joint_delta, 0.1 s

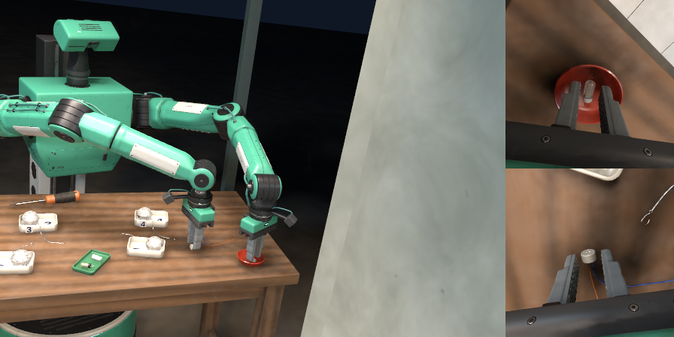R joints 108 -12 -124 54 -52 73 148, 670 128 24, -1 0 -100, -100 8 1, 27. L joints 104 18 -125 46 -59 79 35, 798 246 28, 0 1 -100, 25 -97 -1, 22. Torso joints 461. Base. Camera 1777 -628 787, -72 60 -36, 59 79 15

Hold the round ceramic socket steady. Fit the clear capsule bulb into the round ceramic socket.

R494499497498497495500500 L495501500501498494501500 B500500500
